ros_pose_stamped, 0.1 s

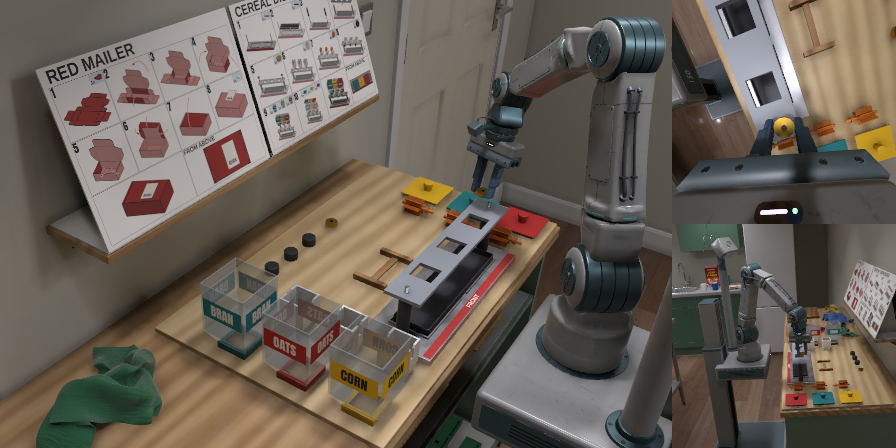R 383 -232 186, 5 20 -98, 97 -24 1, 29. Base. Camera -115 1111 967, 46 -71 -54, -82 -57 4
pose: {position: {x: 0.3830, y: -0.2318, z: 0.1864}, orientation: {x: -0.781, y: -0.615, z: -0.084, w: 0.063}}
gripper: {position: 0.0287}
base: {forward: 0.0000, left: 0.0000, turn_left: 0.000}

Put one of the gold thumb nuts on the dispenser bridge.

pose: {position: {x: 0.3701, y: -0.2448, z: 0.1773}, orientation: {x: -0.782, y: -0.615, z: -0.085, w: 0.063}}
gripper: {position: 0.0000}
base: {forward: -0.0002, left: 0.0000, turn_left: 0.000}
